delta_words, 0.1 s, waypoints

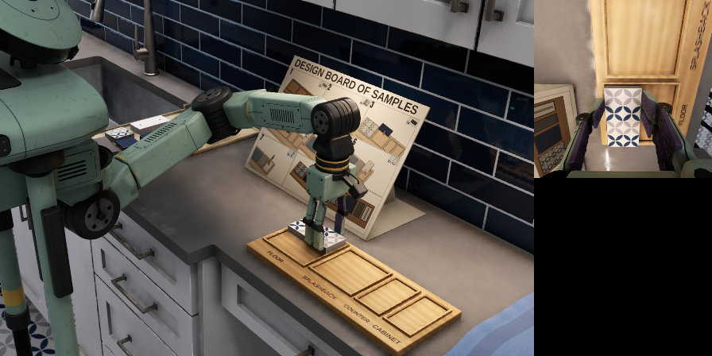R 138 722 1167, 0 100 0, -78 0 -63, 55. Base. Camera 1681, 1 46 89, 100 -3 0

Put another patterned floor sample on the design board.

R down 2 tipaway 0 close 10 B500500500
